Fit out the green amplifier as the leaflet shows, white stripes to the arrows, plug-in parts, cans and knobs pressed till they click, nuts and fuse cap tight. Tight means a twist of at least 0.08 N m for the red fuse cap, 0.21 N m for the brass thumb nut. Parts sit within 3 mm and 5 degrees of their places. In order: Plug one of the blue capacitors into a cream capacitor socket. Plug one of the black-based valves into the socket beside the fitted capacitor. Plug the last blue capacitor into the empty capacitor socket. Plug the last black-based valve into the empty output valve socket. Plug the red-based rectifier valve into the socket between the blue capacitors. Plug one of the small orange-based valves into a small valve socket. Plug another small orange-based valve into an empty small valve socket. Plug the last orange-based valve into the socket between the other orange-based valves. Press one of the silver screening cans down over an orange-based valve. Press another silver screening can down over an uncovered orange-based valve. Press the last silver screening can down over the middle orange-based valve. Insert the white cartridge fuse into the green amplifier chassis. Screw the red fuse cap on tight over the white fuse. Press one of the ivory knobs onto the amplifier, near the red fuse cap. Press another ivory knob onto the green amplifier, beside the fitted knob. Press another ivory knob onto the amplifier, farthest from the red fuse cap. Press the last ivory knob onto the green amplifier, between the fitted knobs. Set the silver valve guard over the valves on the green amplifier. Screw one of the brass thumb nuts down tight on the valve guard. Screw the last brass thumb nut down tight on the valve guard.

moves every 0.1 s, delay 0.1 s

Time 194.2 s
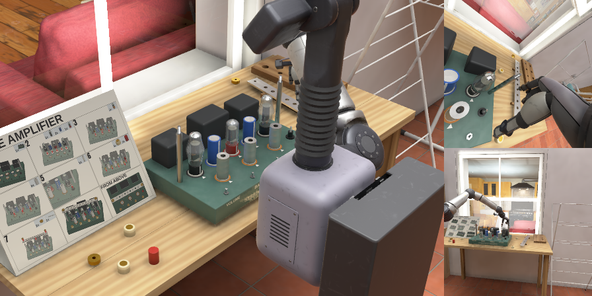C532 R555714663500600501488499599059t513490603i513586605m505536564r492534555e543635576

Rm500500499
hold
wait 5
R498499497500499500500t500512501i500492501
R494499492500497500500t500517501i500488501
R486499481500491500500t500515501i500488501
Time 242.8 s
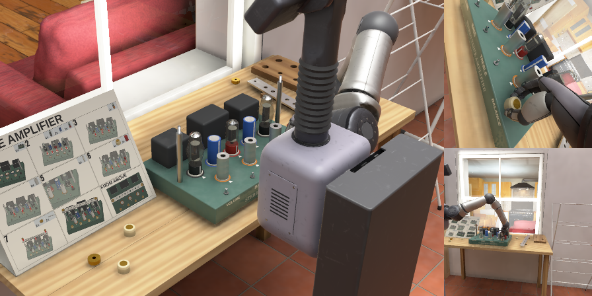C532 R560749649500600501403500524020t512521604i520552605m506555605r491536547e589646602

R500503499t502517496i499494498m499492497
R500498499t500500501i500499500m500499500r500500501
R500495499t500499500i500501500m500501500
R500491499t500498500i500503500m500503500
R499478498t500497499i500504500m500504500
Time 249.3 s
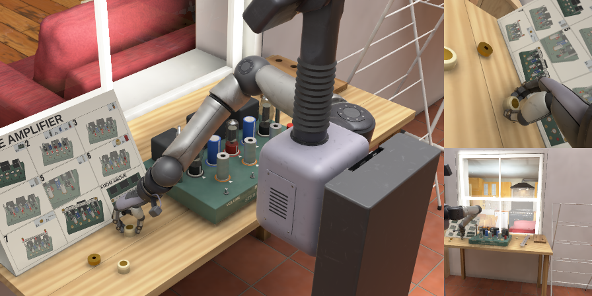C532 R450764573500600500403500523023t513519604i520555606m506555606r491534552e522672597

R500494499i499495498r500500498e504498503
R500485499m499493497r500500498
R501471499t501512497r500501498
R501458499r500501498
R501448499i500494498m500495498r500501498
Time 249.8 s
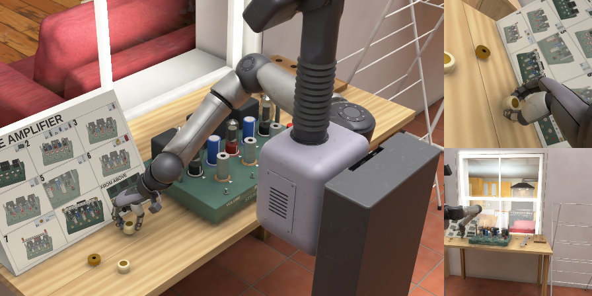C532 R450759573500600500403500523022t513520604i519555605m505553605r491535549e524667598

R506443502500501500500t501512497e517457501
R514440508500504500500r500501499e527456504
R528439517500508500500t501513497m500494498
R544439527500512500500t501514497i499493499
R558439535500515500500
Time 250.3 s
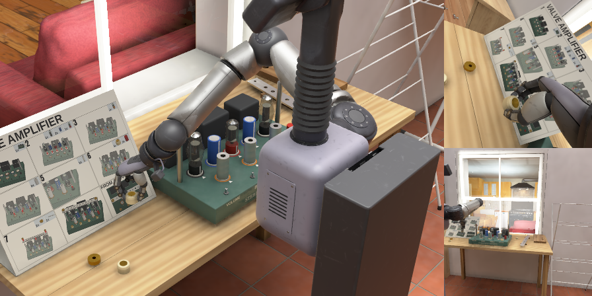C532 R455735576500600500404500529022t513520604i520555605m505553605r491536547e536649600

R568440541500518500500e586465510
R572444544500519499500e594477507
R574451545500520499500
R574463545500520499500
R574477545500520499500
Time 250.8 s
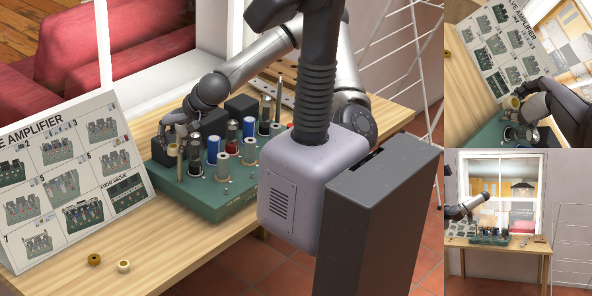C532 R479714592499600500413499549022t513520604i520555606m505554605r491536547e566639603

R573492544499520499500e587545498
R570505542499519499500e580574499
R565516540500518499500e569593495
R559527537500516498500e557596486
R556534535500516498500e545595475
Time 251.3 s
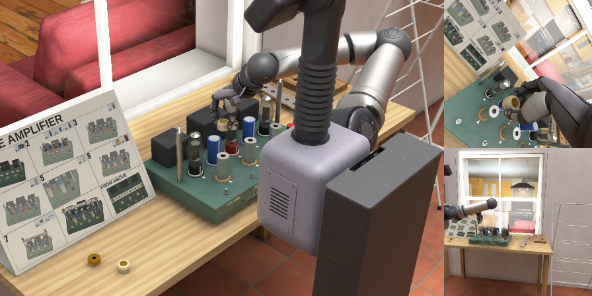C532 R511711611498600500431499572022t513520604i520555606m505553605r491536547e606668601

R555539534500515498500t502513497i498492497e538590464
R555544534500516499500
R558551535500516499500
R554554532501515498500
R544553526501512498500
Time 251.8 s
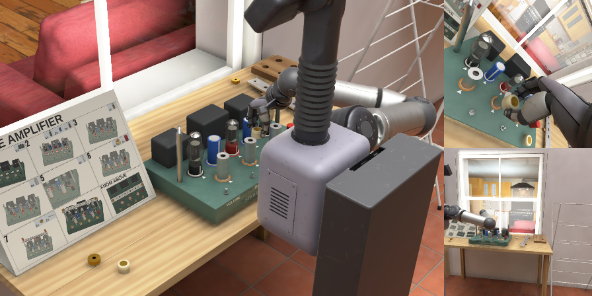C532 R533728625498600499447500585021t513520604i520555605m505552605r491536547e619699584

R529544517501508498500e510520473
R515531509
R506518503
R502508501
hold
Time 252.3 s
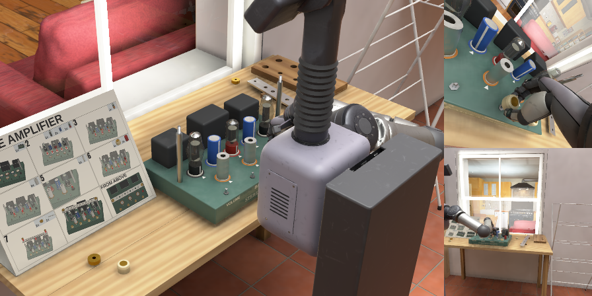C532 R543742631500600500455500589021t513520604i520555605m505552605r491536547e621704577

Rm500497499
hold
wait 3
R498499499
hold
hold
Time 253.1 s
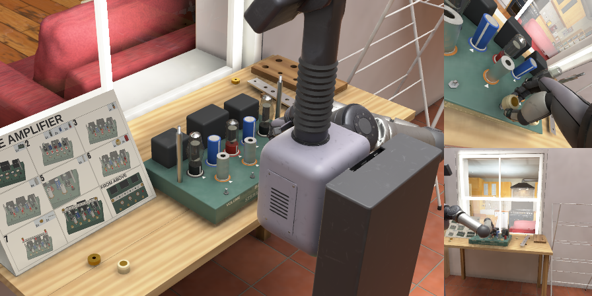C532 R543742631500600500455500589021t513520604i520555605m505552605r491536547e621704577

R499500500
R499500500
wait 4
Rt500513496i499491497
hold
hold
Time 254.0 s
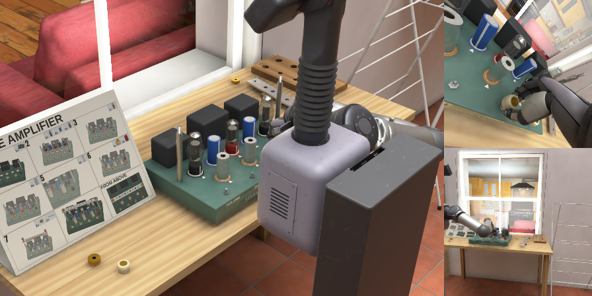C532 R543743631500600500455500589021t513520604i520555605m505552605r491536547e621704577

R500501499
R501503500
R502505500
R501507500
R500507499
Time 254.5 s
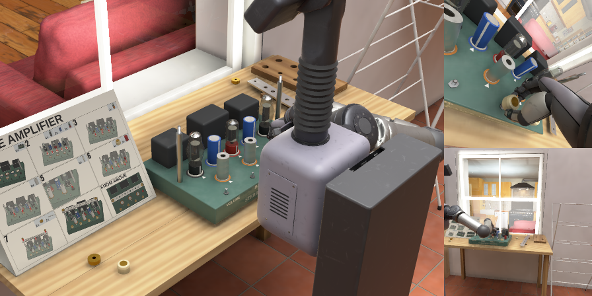C532 R543744631500600500455500589021t512520604i520555605m505552605r491536547e621705576

R500506499
R500504499
R499503500t503513497
R499503500
R499503500
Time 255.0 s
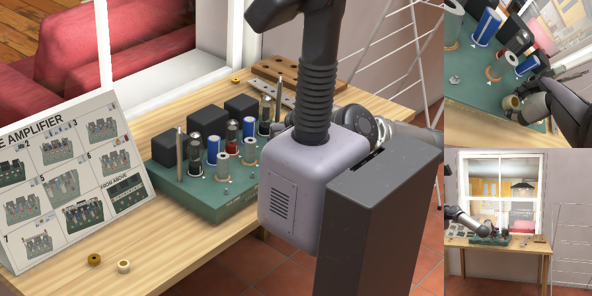C532 R544746631500600500455500589021t513520604i520555605m505552605r491536547e622705576

hold
hold
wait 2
R499504499t503521493i498488496m500494498
R499507499t504529489i497484494m500490496
R499508499
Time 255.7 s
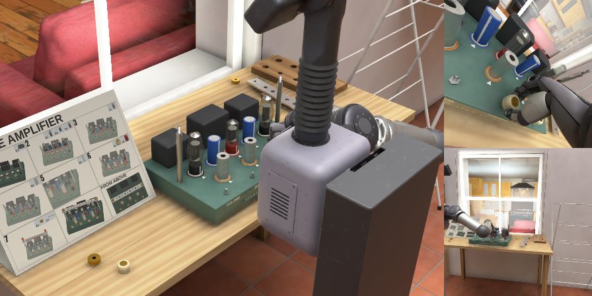C532 R544746631500600500455499589020t513521604i520555605m505552604r491536547e622705576

R499509500t504529489i498483494m500489496
R499509500
R499510500
R499510499t503529489i497485496m498487494
hold
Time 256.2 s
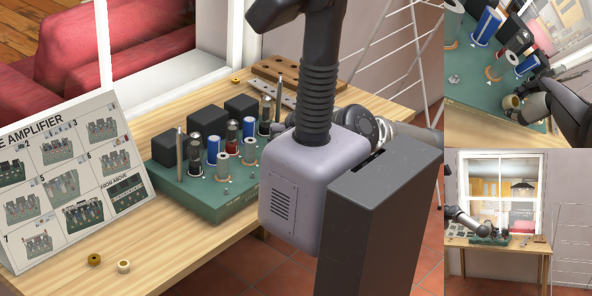C532 R544746631499600501455499589020t513521604i520554605m505551604r491536547e622705576

R499510499
hold
R500511500
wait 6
R501511500
R501512500
hold
hold
hold
hold
hold
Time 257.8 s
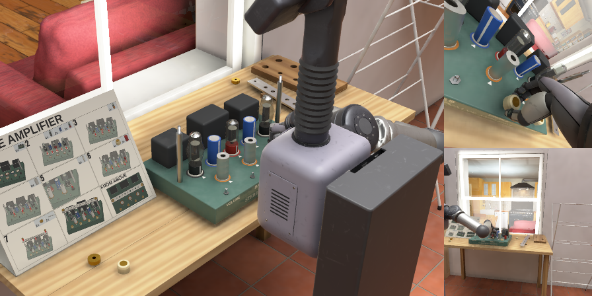C532 R543746631499600501455498589019t512521604i519554605m503550604r491536547e622705576

R500508500t502516496i499492498m501494498
R500505500t500499500i500499500m500499500
R500501500t500499500i500501500m500501500
R500498499t500498500i500503500m499503500
R500494499t500498500i500504500m499505500
R499495498t500494500i500508500m500510501r500499502
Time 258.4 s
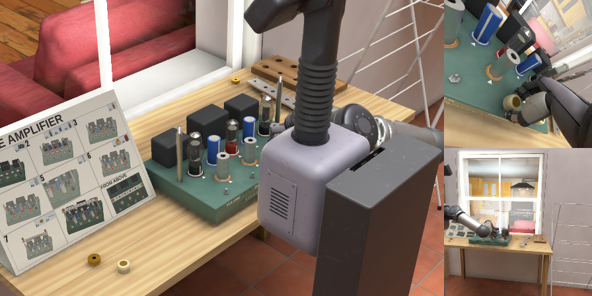C532 R544747631500600500455500589024t512518604i519557606m503552604r491536547e622704576

Rt501492500i500510500m501513501r500498505
Rt501494500m502511501r500498505
Rt501498500r500499505
Rr500500504
Rm501501500
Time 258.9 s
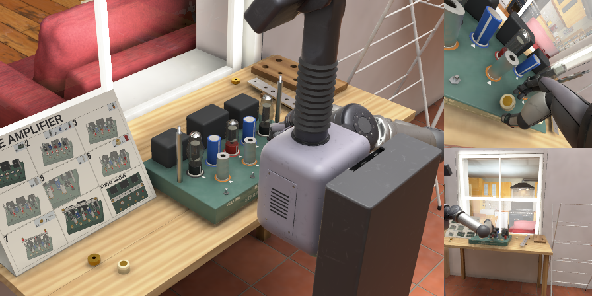C532 R544746631500600500455500589044t513511604i519567606m504566605r492534553e622704576

Rm501501500
Ri501500500
hold
hold
hold
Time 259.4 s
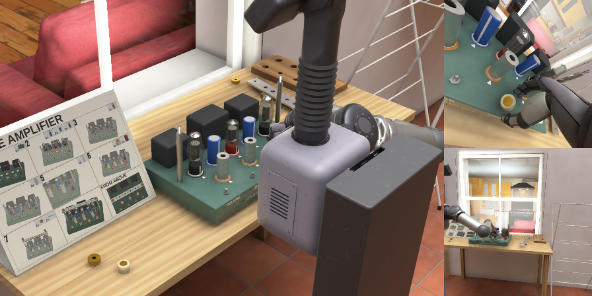C532 R544746631500600500455500589044t513511604i520567606m505567605r491534555e622704576

hold
hold
hold
hold
hold
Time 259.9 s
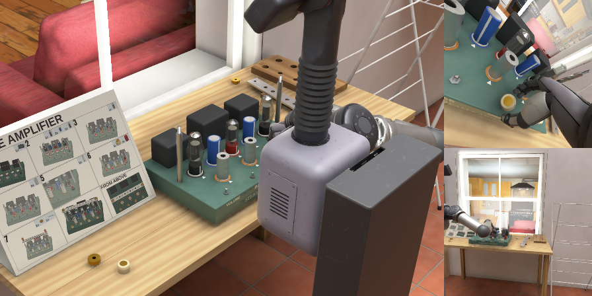C532 R544746631500600500455500589044t513511604i520567606m505567605r491534555e622704576

hold
hold
hold
R499500499502500499500
R499500499504500498500
R498500497510500495500
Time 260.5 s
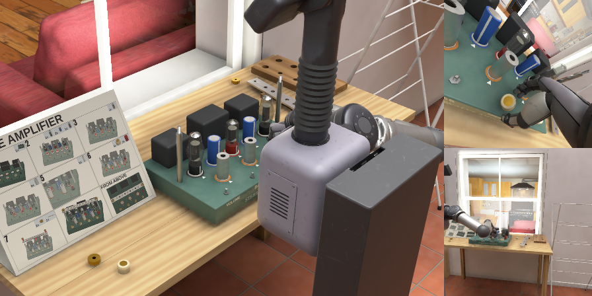C532 R544746631500600501455499589044t513511604i520567606m505567605r491534555e622704576

R496501496516500492500e499501501
R495501494522500490500e496501503
R494501494525500488500e495502506
R494502493527500488500e493502509
R494502493527500488500e491503511
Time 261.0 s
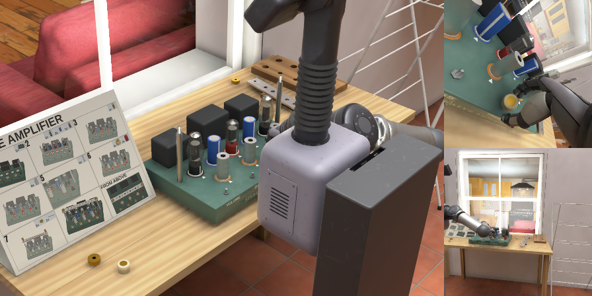C532 R543746630513596526454483587044t513511604i520567606m505568605r491534555e621704578

R494502494527500488500e489507510
R495501495524500489500e488510508
R496501496518500492500e491511504
R497500497512500495500
hold
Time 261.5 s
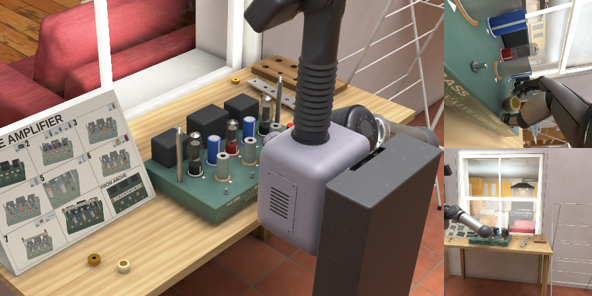C532 R542747629526581553450464579044t513511604i520567606m505568605r491534555e617707581

hold
hold
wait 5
R499500499t500505500i500495500m500495500
hold
Rt500505500i500494500m500495500
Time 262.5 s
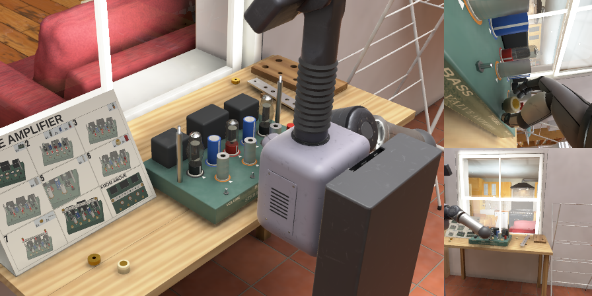C532 R541747629527577558449461577039t513513604i520565606m505565605r491534555e616709581

Rt500504500i500494500m500495500
Rt500504500i500494500m500495500
Ri500494500m500495500
Rt500504500i500494500m500495500
Rt500499500i500493500m500495500
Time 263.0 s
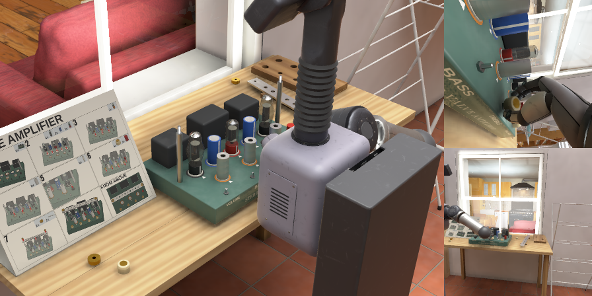C532 R541747629527577558449461577026t513518604i520556606m505558605r491534555e616709581

Rt500501500i499498499m500499500
R500500499t500507499i499497499m500498499r500500499
Rt501514497i499495498m500496498r500500497
Rt501516497i499493498m500494498
Rt501514497
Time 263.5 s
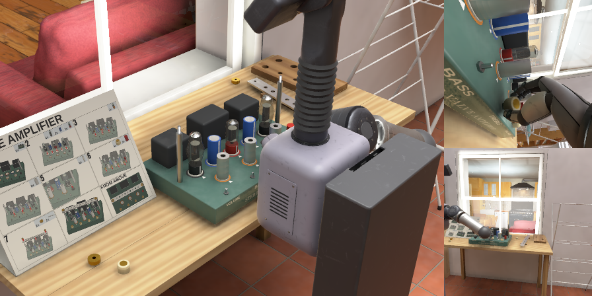C532 R541747629527577558449461577024t513519604i520554606m505556605r491534554e616709581

Rt501512497i499492498m499493498r500500498
Rt501510498i499493498m499494498r500500498
Rr500500498
Rr500500498
Rm500495498r500501498
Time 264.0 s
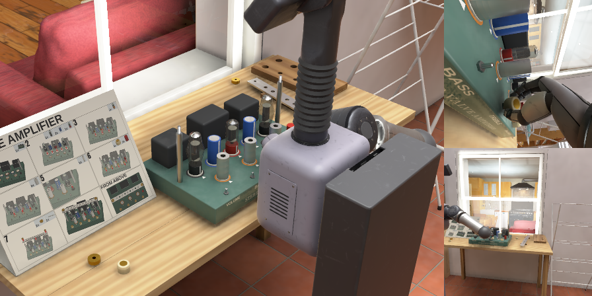C532 R541747629527577558449461577023t513520604i521554606m505556605r492534551e616708581

hold
hold
Rr500501498
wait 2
R499498499
R499497498498500500500
R499495499495500502500
R500493500492500504500
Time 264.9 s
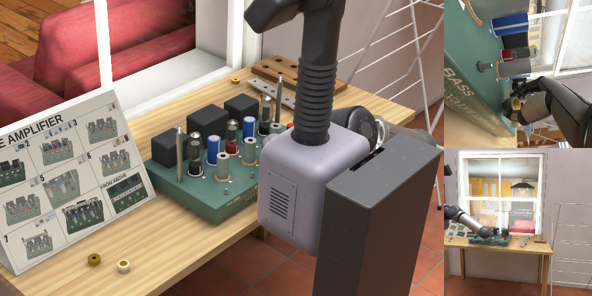C532 R541747629527578557449461577023t513519605i521554605m505556605r491536547e617708581

R500492502487500506500
R501492504483500508500e509486498
R501492505478500510500e510490493
R502493506476500511500e510496489
R502493506474500512500e508499489
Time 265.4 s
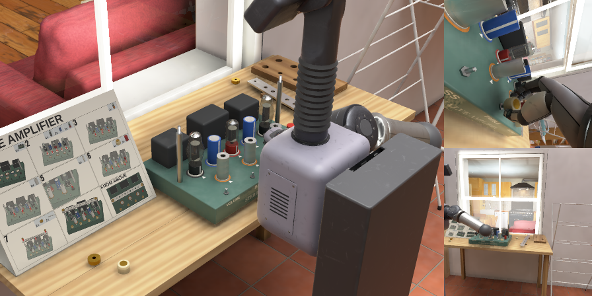C532 R542745629520589541452472583023t513519605i521553605m505556605r491536547e619704581

R502494506474500512500
R502495506477500512500
R501497504480500510500
R501498503486500507500
R500499502490500505500
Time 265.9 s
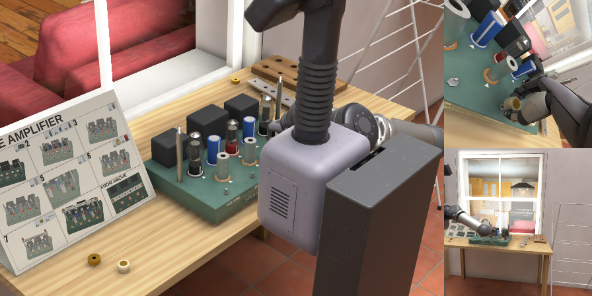C532 R543743631503600506455496589023t513519605i521553605m505555605r491536547e621703578

hold
hold
hold
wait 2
R499501499
R499503498
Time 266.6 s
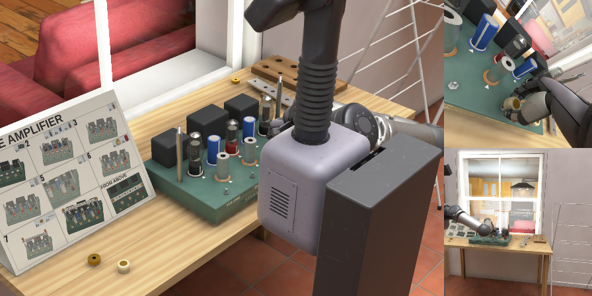C532 R542743631500600500455500589023t513519605i521553605m505555605r491536547e621703578

R499505497
R499506498
R499506499
R499506499
R499505499
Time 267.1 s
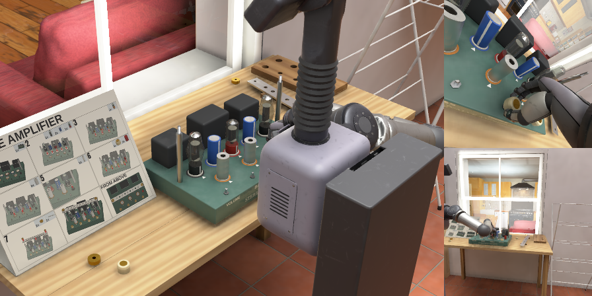C532 R542745631500600500455500589023t513519605i521553605m505555605r491536547e621703577

R499504499
R499504499
Rt501513497m500495499
Rt501515496i498493498
Rm500494499
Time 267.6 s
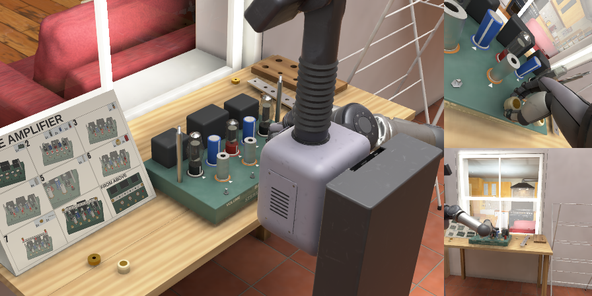C532 R542746631500600501455499589022t513519605i520553605m505555605r491536547e621703578

R500503500t502515496m500494498
Ri499492498
hold
hold
R500504500t502523493i498489496m500491497
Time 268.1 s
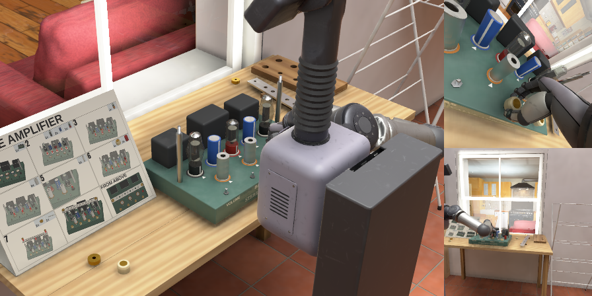C532 R542746631500600501455499589022t513520604i520553605m505555605r491536547e621703578

R500507500t503530488i497485494m499487495
R500508500t503531488
R500509500i498485495m499486495
R499507499i498483494m500485494
R499504499t503527490i498485495m500487495
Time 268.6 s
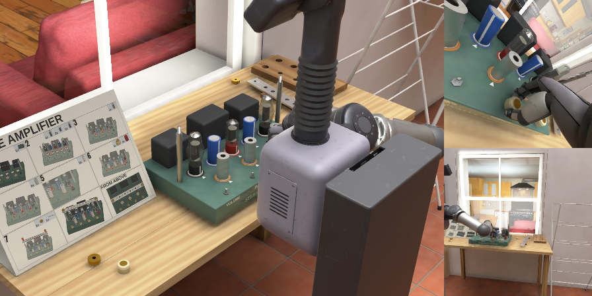C532 R542748631500600500455500589021t513521604i519553605m504555605r491536547e621703577

R499504499t502521493i498488496m501490496
R500506499t503524491i498487495m500488495
R500508499t503527490i498485495m500487495
R500509499t503530488i498484494m500486494
R500509499
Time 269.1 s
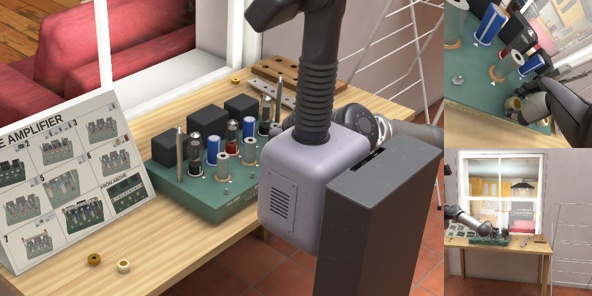C532 R542749631499600501455499589021t513521604i519553605m505555605r491536547e621703578

R500509499
R500509499
hold
hold
R500504499t502516496i499492498m499492498
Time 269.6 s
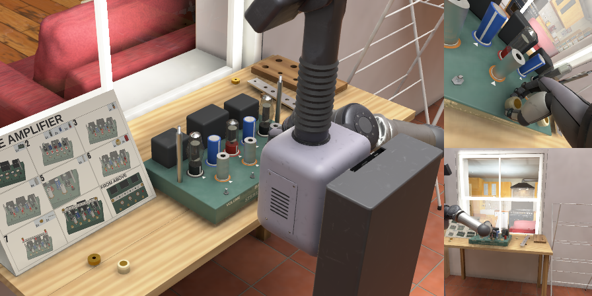C532 R542749631499600501455498589020t512521604i520552605m506555605r491536547e621703578

R500500499t501500500i500500501m500499500
R500497499t500499500i500501500m500501500
R499492499499500499500t500498500i500502500m500503500
R498479498t500497500i499503499m500503500e500498502
R494464496500498500500t500493500i500510499m500508500r500499502e499495506
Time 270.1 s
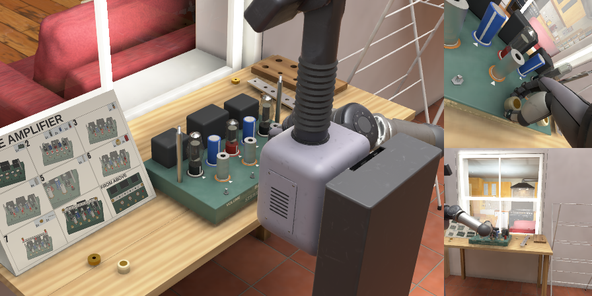C532 R542748631500600500455500590026t512518604i520555606m506558605r491536547e621702578

R483452489500495500500t500485500i500520499m500515500r500499504e495490514
R470445482500490500500t500489500i500515500m500512500r500499504e490480526
R452441472500484500500t500494500r500499505e482463541
R439442462500479499500i500501500r500499504
R430447454500476499500r500499504
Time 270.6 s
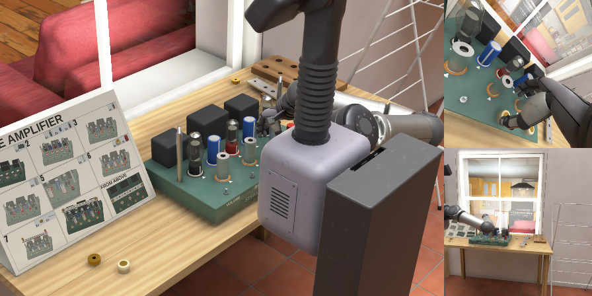C532 R532728625500600500445500583055t512505604i520573605m506572605r492534552e616692590

R428456449500475499500
R428470446500474500500
R429483444499474500500
R431494442499473501500e425431513
R433503440498473501500e422450508
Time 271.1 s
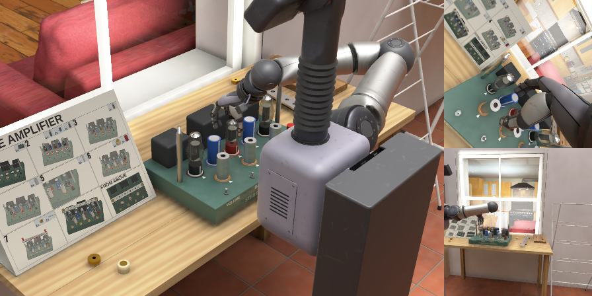C532 R503713605501600501419500559055t512505604i520573605m506572605r492534555e592653604

R435515438498472501500e419470506
R438527437499472501500e414486504
R440540435499472501500e411502502
R443550433499473501500e410516498
R446555432499473501500e412529493
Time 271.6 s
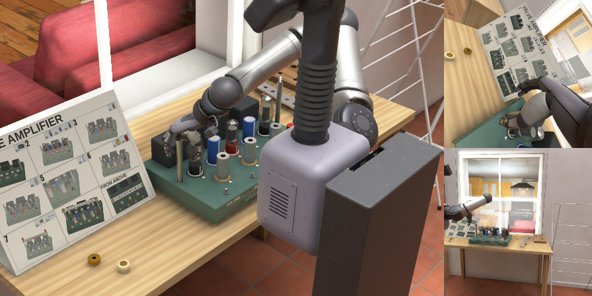C532 R480720583501600501404501529055t512505604i520573605m506572605r492534555e564644606

R449557430499473501500e416537487
R452557429499473501500e421543480
R455557430499473501500e427546473
R461554436499476501500
R469549445499480501500
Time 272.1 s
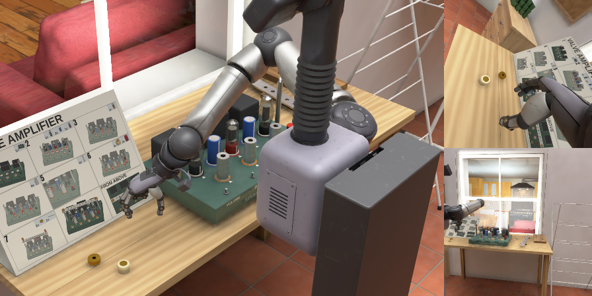C532 R458745554501600501401502488055t512505604i520573605m506572605r492534555e524661597

R479536461499486501500
R488524476499491501500
R494512488
hold
hold
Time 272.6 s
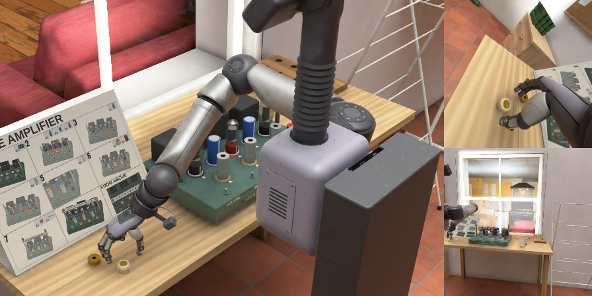C532 R451757540501600500404501472055t512505604i520573605m506572605r492534555e515669590

hold
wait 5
R501500500
hold
hold
hold
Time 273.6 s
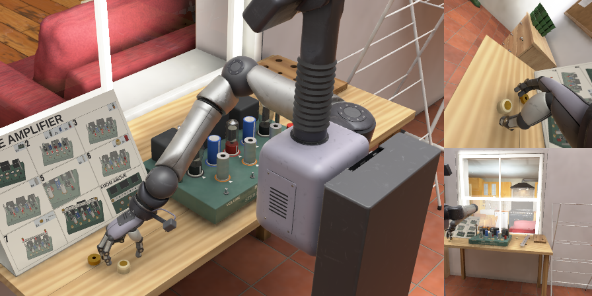C532 R450758540501600500404500471055t512505604i520573605m506572605r492534555e515669591

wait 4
R499503499t500505500i500495500m500495500
R499508499
R499513499t500505500i500495500m500495500
R499516499t500505500i500495500m500495500
R500514499t500504500i500495500m500495500
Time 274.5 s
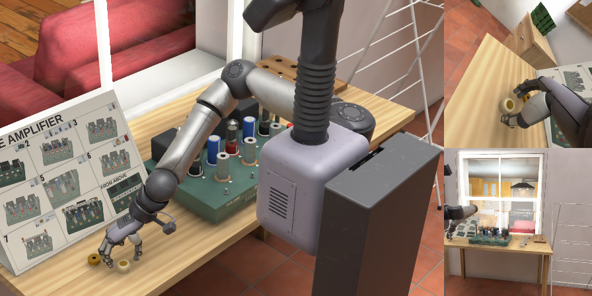C532 R450761540501600500404501472043t512511604i520567605m506566605r492534555e515672590

R500511499t500504500i500495500m500495500
Rt500504500i500495500m500495500
Rt500504500i500495500m500495500
Rt500504500i500495500m500495500
Rt500504500i500495500m500495500
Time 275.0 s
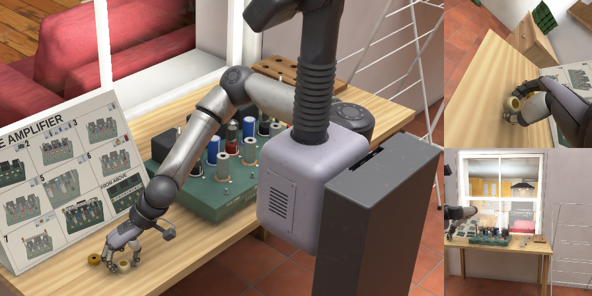C532 R450764540501600500404500471031t513516604i520560605m506559605r492534555e514675590

Rt500504500i500495500m500495500
Rt500499500i500495500m500499500
Rt500499500
Rt500507499m500496499
Rt501514498i499497499m499494498r500500498
